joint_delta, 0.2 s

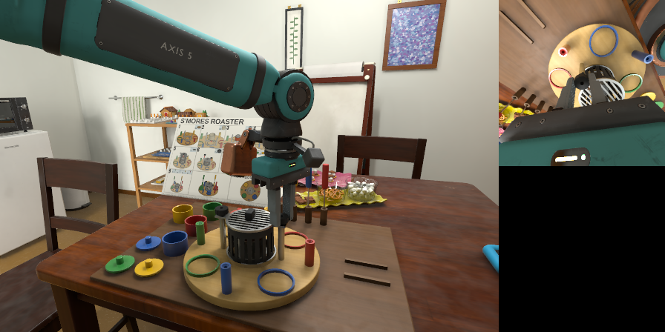R joints 35 -5 113 0 72 -102, 500 -304 124, 0 0 -100, -92 39 0, 26. Camera 36 -459 359, 87 41 -27, 42 -91 -3

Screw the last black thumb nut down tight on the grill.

R500500500500499490494
